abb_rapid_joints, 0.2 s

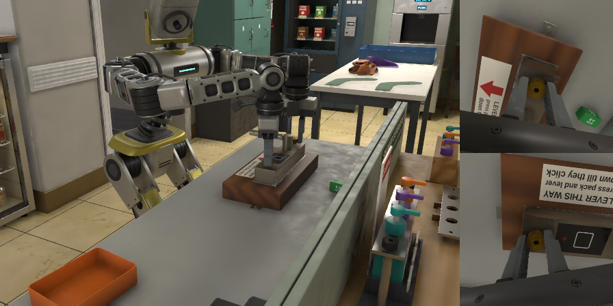R joints 89 29 -80 74 -94 99 -166, 539 -168 105, 1 0 -100, -49 87 0, 22. L joints 88 12 -78 73 -96 101 166, 503 28 104, 0 0 -100, 96 27 0, 23. Torso joints 314. Base. Camera 1082 -1039 493, -57 75 -34, 79 61 0
T_ROB_R: MoveAbsJ [89.3,29.5,-79.5,73.7,-93.6,99.1,-165.8], vmax, fine, tool0;
T_ROB_R: g_MoveTo 22.1;
T_ROB_L: MoveAbsJ [87.9,11.9,-77.6,72.9,-95.6,100.8,166.1], vmax, fine, tool0;
T_ROB_L: g_MoveTo 23.3;
Set_torso [313.5];
Set_base [0.0,0.0,0.0];

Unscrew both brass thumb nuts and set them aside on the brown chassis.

T_ROB_R: MoveAbsJ [89.3,29.5,-79.6,73.9,-93.5,99.2,-166.8], vmax, fine, tool0;
T_ROB_R: g_MoveTo 13.1;
T_ROB_L: MoveAbsJ [87.9,11.9,-77.6,73.0,-95.6,100.8,167.3], vmax, fine, tool0;
T_ROB_L: g_MoveTo 13.1;
Set_base [-0.2,0.0,0.0];
